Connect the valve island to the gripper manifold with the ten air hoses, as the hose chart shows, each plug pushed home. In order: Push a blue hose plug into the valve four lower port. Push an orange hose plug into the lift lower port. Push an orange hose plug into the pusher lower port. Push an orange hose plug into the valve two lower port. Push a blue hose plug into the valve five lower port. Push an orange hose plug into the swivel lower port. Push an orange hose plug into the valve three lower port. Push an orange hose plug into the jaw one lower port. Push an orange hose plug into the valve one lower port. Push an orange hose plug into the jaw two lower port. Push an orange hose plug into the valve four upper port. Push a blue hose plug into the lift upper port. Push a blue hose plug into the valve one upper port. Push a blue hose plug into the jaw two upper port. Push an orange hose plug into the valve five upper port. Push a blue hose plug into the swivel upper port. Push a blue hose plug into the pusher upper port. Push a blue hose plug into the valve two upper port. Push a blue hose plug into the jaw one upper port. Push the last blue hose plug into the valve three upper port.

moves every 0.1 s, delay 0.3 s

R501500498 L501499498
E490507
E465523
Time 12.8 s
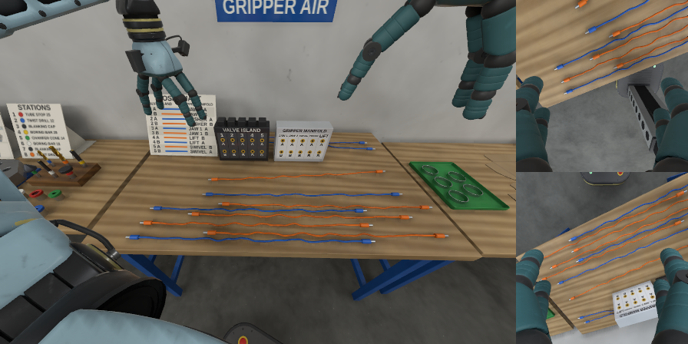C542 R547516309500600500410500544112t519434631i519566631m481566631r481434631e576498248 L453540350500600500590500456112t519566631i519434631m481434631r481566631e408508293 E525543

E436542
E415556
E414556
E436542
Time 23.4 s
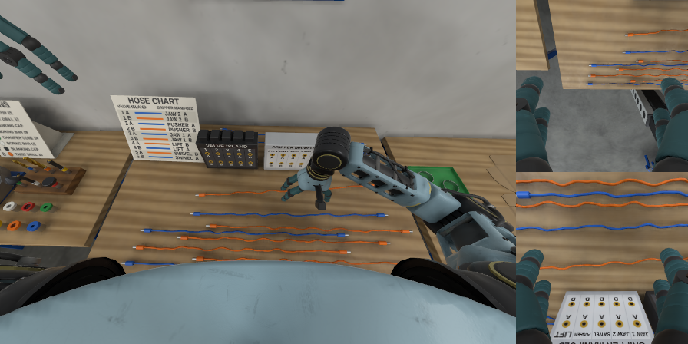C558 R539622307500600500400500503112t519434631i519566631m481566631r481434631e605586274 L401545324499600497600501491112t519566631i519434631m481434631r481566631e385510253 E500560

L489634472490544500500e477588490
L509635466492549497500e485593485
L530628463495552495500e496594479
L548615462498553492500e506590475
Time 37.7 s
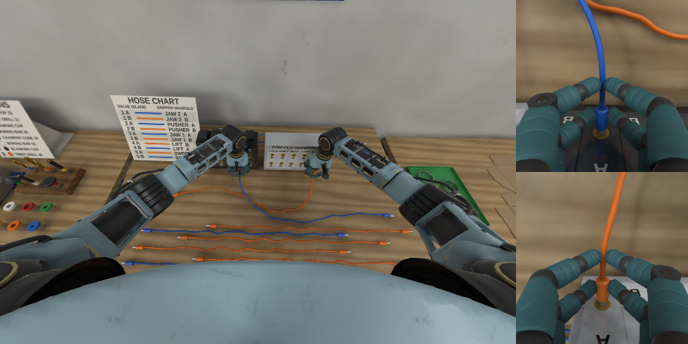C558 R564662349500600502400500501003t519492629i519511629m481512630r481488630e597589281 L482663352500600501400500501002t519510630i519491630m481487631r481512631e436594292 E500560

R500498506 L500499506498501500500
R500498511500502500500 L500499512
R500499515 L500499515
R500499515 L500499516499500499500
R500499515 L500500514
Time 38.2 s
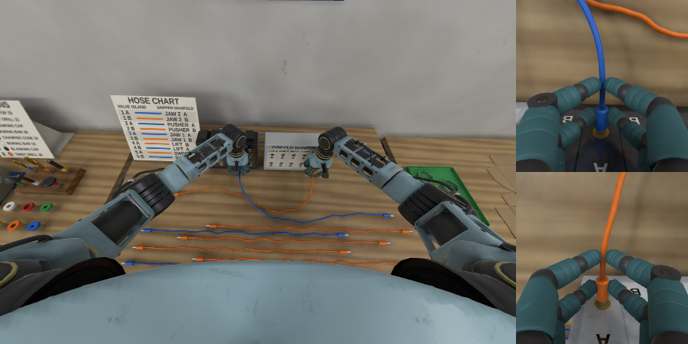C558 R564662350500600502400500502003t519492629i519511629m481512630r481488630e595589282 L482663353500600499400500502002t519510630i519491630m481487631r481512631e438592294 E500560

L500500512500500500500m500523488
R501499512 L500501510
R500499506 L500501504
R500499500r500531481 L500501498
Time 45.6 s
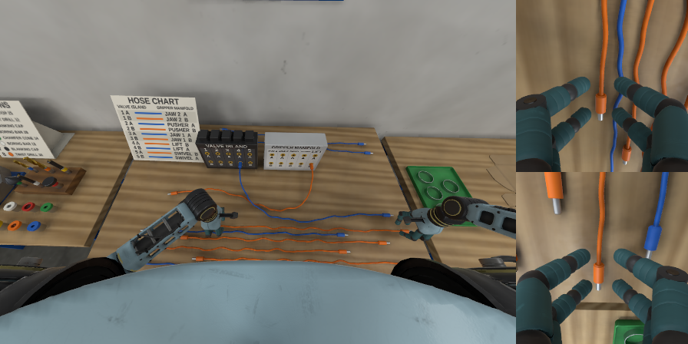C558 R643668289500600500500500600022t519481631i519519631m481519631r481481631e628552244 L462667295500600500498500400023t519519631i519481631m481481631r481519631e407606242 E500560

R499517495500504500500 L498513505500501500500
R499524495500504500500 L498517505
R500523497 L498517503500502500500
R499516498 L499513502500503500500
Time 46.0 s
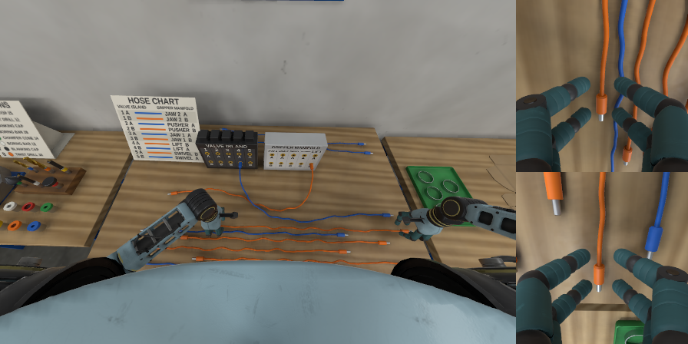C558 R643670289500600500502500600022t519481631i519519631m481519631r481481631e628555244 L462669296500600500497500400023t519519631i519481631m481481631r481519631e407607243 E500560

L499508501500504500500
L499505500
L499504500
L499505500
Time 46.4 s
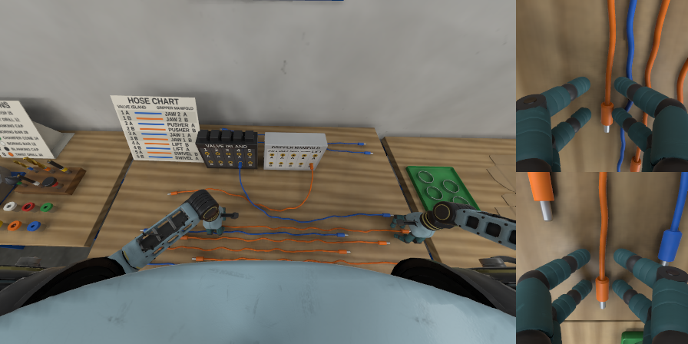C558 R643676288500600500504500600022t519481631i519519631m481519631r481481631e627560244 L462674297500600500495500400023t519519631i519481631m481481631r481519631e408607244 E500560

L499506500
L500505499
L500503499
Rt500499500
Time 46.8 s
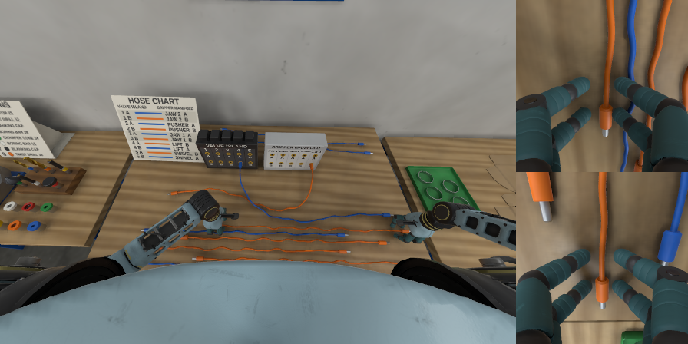C558 R643676288500600500504500600022t519481631i519519631m481519631r481481631e627560244 L462676297500600500493500400023t519519631i519481631m481481631r481519631e409607244 E500560

hold
Lr500501500
hold
Rt500504500i500495500m500495500r500504500 Lt500495500i500504500m500504500r500496500
hold
Rt500504500r500504500 Li500504500r500496500
Rt500504500i500495500m500495500r500504500 Lt500495500i500504500m500504500r500495500
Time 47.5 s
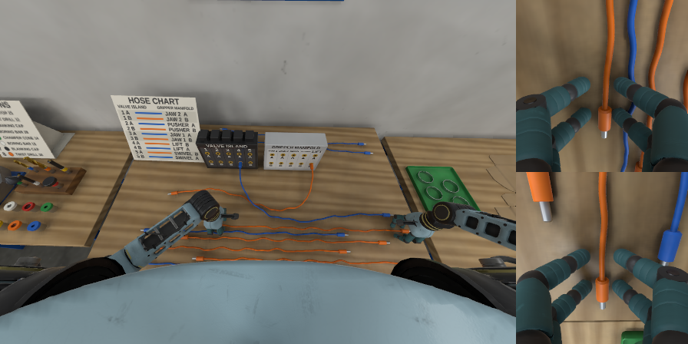C558 R643676288500600500505500600021t519481631i519519631m481518631r481482631e627560244 L462676297500600500493500400021t519519631i519481631m481481631r481518631e409608244 E500560

Rt500504500i500495500m500495500r500504500 Lt500495500i500504500m500504500
Rt500504500i500495500m500501500r500499500 Lt500495500i500504500m500504500r500495500
Rt500503500i500495500m500501500r500499500 Li500504500m500499500r500501500
Rt500507497i500488495m500486495r500513495 Lt500492496i500512495m500513495r500486494
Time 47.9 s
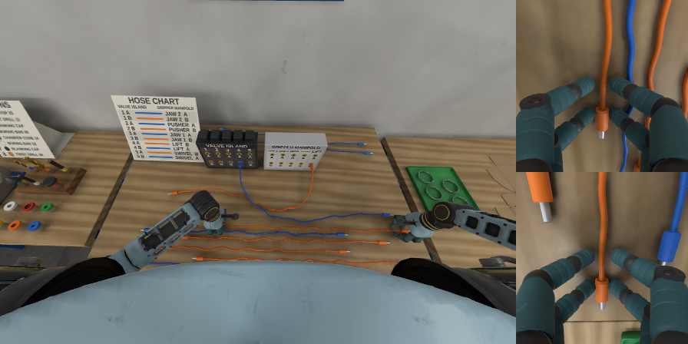C558 R643676289500600500504500600012t519487631i519515631m481514631r481486631e627560244 L462676297500600499493499400011t519513631i519486631m481485631r481515631e409608244 E500560

Rt500515492i500476487m500473487r500527487 Lt500484491i500524487m500526487r500473486
Rt500516491i500474485m500470484r500529484 Lt500483491i500525486m500528485r500471485
R498496500r500528484 L499496500t500481490i500527484m500530483r500469483
R495488502500498500500t500517491i500474484m500470483r500529483 L499487501500501500500t500480489i500528482m500531481r500468481
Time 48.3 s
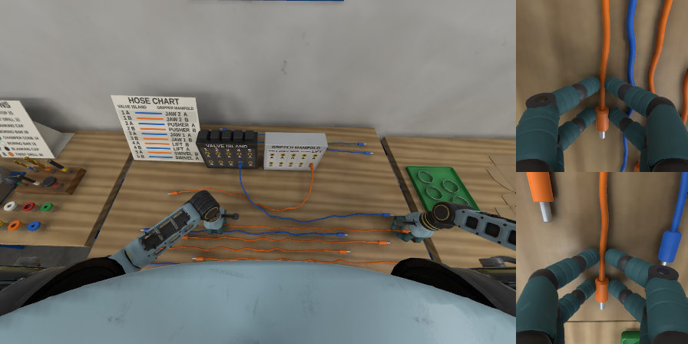C558 R643676288500600500504500600003t519491630i519510630m481513631r481487631e627560244 L462676297500600500493500400003t518510630i519491630m481488630r481513630e409608244 E500560

R487480510500495500500 L499474508500504500500
R475477521500490500500 L499462517500509500500m500530482
R464477530500486500500 L499455525500513500500i500527483
R458479536500483500500 L499450531500515500500r500469482
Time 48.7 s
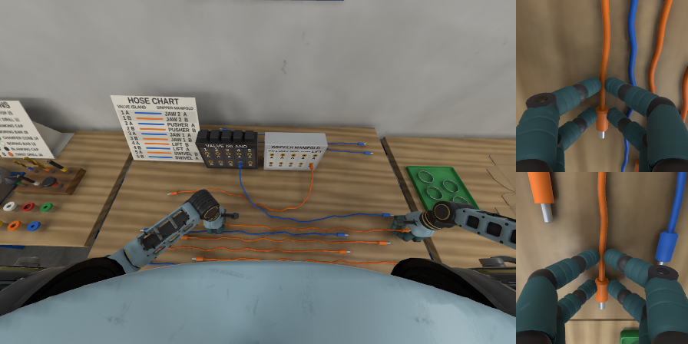C558 R642674289500600500503500600003t519491630i519510630m481512631r481488630e627559244 L462674298500600500492500400002t518510630i519491630m481488630r481512630e408607244 E500560

R454479538500482500500 L499449534500517500500
R453480538500481500500 L499449534500519500500
R451481534500480500500 L499454533500521500500
R448483531500479500500 L499461529500522500500
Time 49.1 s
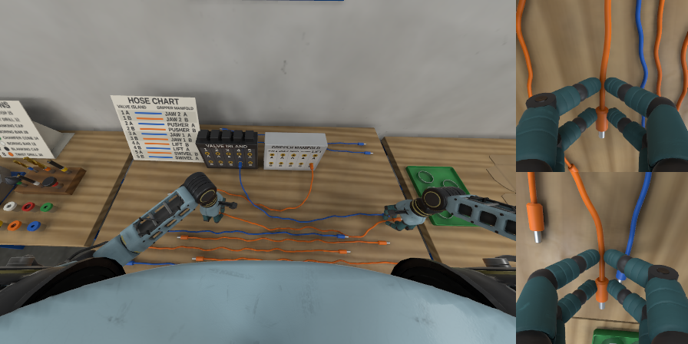C558 R631667299501600500487500599003t519491630i519510630m481512631r481488630e628557245 L462659306500600500479500402002t519510630i519491630m481488630r481512630e408606251 E500560

R445486526501478500500 L498472525500522500500t500481490m500530483
R443488522501477500500 L498483520500523500500
R442491517501477500500 L497494516500523500500
R441493513500477500500 L497503511500524500500i500526484m500529483r500470482
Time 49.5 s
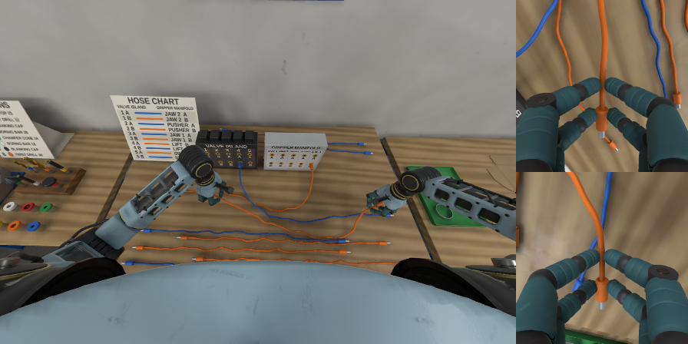C558 R613661311501600500462501593003t519491630i519510630m481512631r481488630e626564248 L462643318500600500453500412002t519510630i519491630m481488630r481512631e409603265 E500560

R441494510500476500500 L496510508501524500500
R441495509501476500500e485524519 L496514506501523500500r500470483
R441496508501476500500e484523520 L496516505501523500500
R441496507501476500500 L496516505500523500500
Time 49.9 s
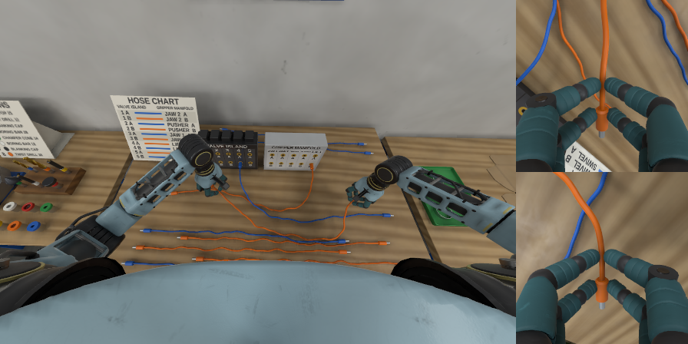C558 R594658317501600500439501579003t519491630i519510630m481512631r481488630e622573252 L462643322500600500431500428002t519510630i519491630m481488630r481512631e408600269 E500560

R442496507500476500500 L496517506500524500500
R443496508500476500500 L495517506501524500500
R443497508500476500500 L496517506501523500500m500528484
R444497509501476501500 L496517507501523500500i500525485
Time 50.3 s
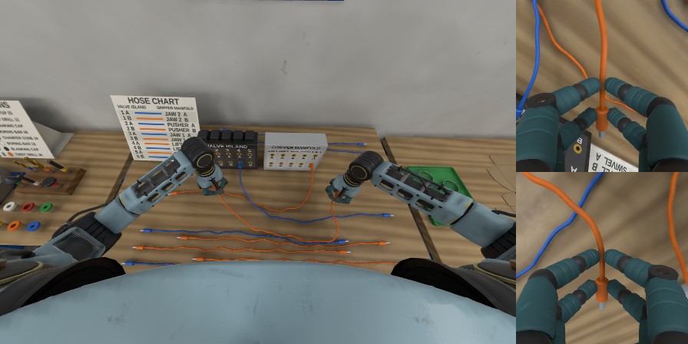C558 R575657320501600501419500559003t519491630i519509630m481512631r481488630e617581259 L461649325499600500414500448002t519510630i519491630m481488630r481512631e407599271 E500560

R450500513501476501500 L496517512501523500500
R461504521501476500500 L496518519500524500500t500482491r500471483
R475509530500477500500 L496518530500523500500
R488514540500478500500 L497519540500522500500
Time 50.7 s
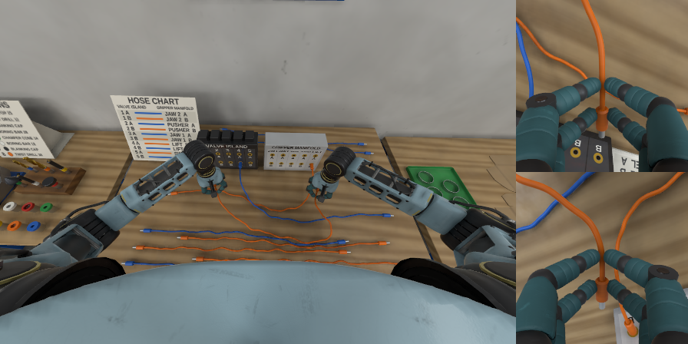C558 R557656324501600502406500535003t519491630i519509630m481512631r481488630e608588267 L460655327500600501404500473002t519510630i519491630m481488630r481512631e407598272 E500560

R497514543500482500500 L498516543501518500500
R501511540501488501500 L499511539501512500500
R502506529501493501500 L500506529
R502502516 L500502516
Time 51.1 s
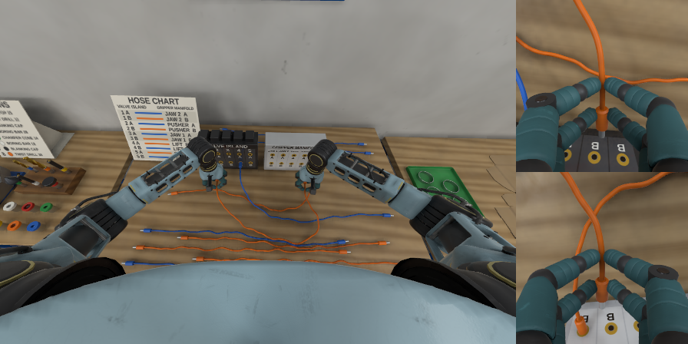C559 R551661335500600501401500510003t519491630i519509630m481512631r481488630e599590277 L459661339500600500400500498002t519510630i519491630m481488630r481512631e412596279 E500560

R501500506 L500500506501501500500
hold
R500499499501500499500
L500499499
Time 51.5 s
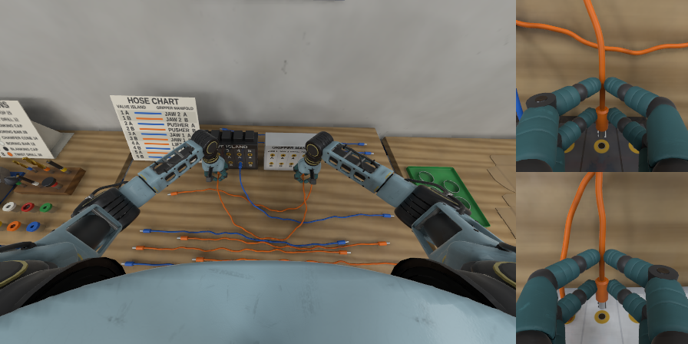C559 R552662343499600501400499504003t519491630i519509630m481512631r481488630e595590280 L459663346500600501400500503002t519509630i519491630m481488630r481512631e416595283 E500560

hold
hold
hold
R501500499
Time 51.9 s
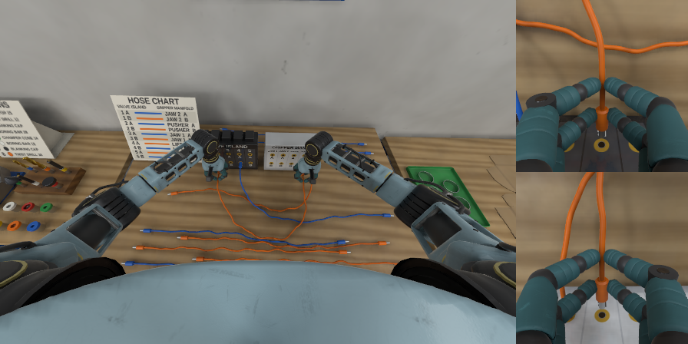C559 R552662343500600502400500504003t519491630i519509630m481512631r481488630e595590280 L459663347500600501400500504002t519509630i519491630m481488630r481512631e416595283 E500560

hold
R501500499
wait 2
L500499500r500471484
R500499503 L500499503
R500499508500499500500 L501499507
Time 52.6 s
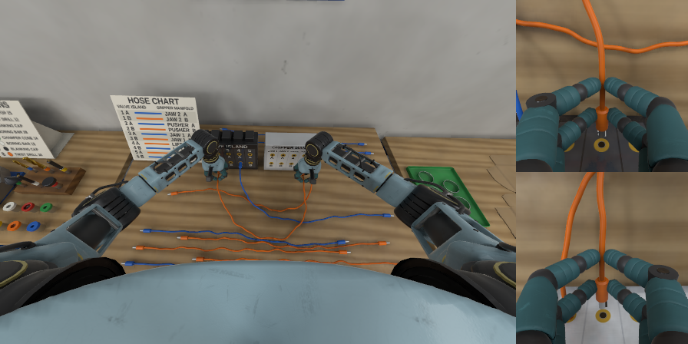C559 R552662343500600502400500504003t519491630i519509630m481512631r481488630e595590280 L459663347500600501400500504002t519509630i519491630m481488630r481512631e416595283 E500560

R500499510 L501499509
R500499509 L500499508
R500500507 L500500507
R500499506 L500499506m500527485
R500499505 L500499506
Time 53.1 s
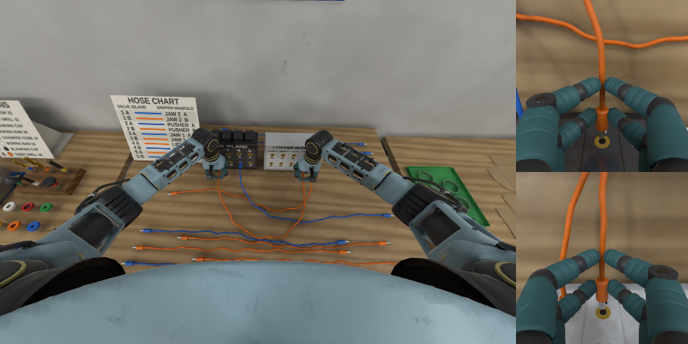C559 R552662346500600502400500503003t519491630i519509630m481512631r481488630e593590282 L459663349500600501400500504002t519509630i519491630m481488630r481513631e418595285 E500560

R500499505 L500499505i500524486
R500499504
Lt500483491
hold
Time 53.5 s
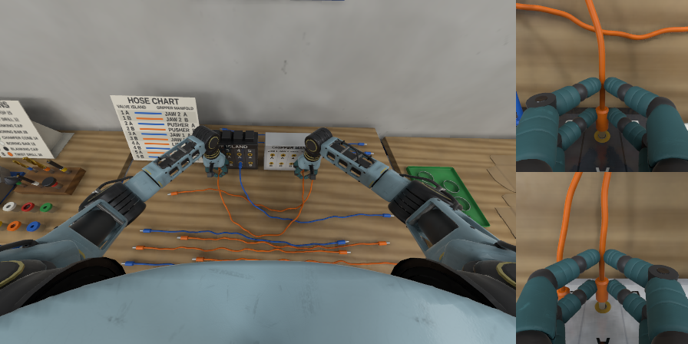C559 R552662348500600502400500503003t519491630i519509630m481512631r481488630e592590284 L459663351500600501400500504002t519509630i519491630m481488630r481513631e420594287 E500560

hold
R500499503 L500500504
R500499506500501500500 L500500507
R501499511 L500499513
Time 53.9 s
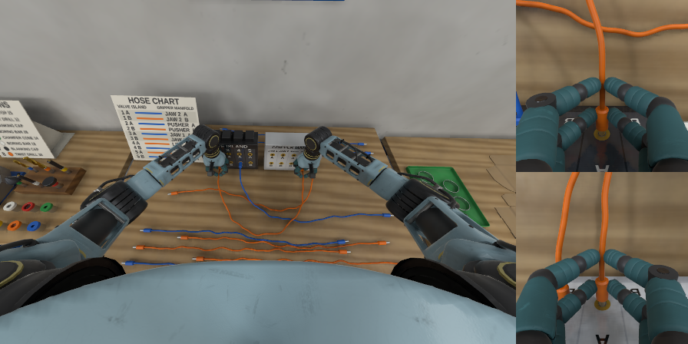C558 R552662349500600502400500503003t519491630i519509630m481512631r481488630e591590285 L459663352500600501400500504002t519509630i519491630m481488630r481513631e420594287 E500560

R501499515 L501499516
R501499515 L500499515
R501499514 L501500514
R501499513
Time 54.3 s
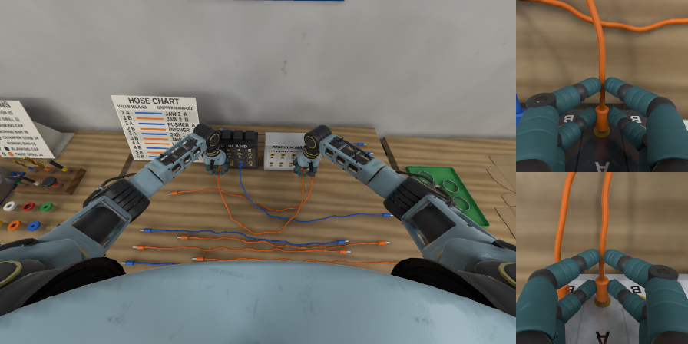C558 R552662352500600501400500504003t519491630i519509630m481512631r481488630e589590287 L459663355500600501400500504002t519509630i519491630m481488630r481512631e423593290 E500560

R501499510 L500500510
R500499503r500529484 L500500504
R500500497 L500500498
R500500496 L500500497
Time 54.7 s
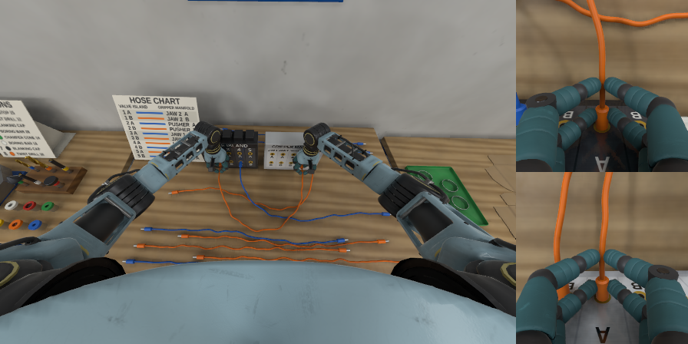C558 R552662354500600501400500504003t519491630i519509630m481512631r481488630e587589290 L460663358500600500400500504002t519509630i519491630m481488630r481512631e425592293 E500560

Ri500475485r500528484 L500500497
Rm500471483
hold
hold
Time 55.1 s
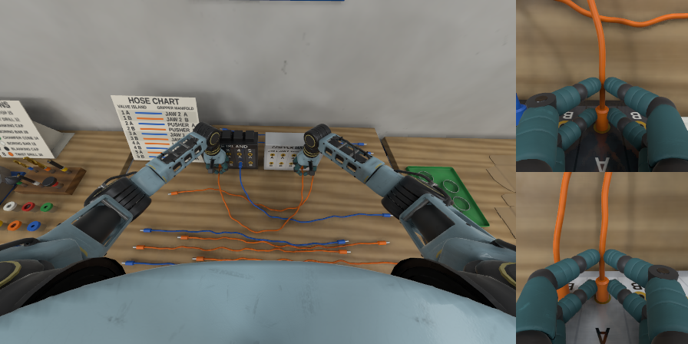C558 R552662352500600501400500504003t519491630i519509630m481512631r481488631e589589286 L459663355500600501400500504002t519509630i519491630m481488630r481512631e423593289 E500560

Rm500471484
Ri500476486
Rt500514493i500478488m500474486r500525487 Lt500485493i500522488m500525487r500474486
Rt500505497i500490495m500486493r500513494 Lt500494497i500510495m500513494r500486493
Rt500494500i500504500m500501499r500498499 Lt500505500i500495500m500498499r500501499
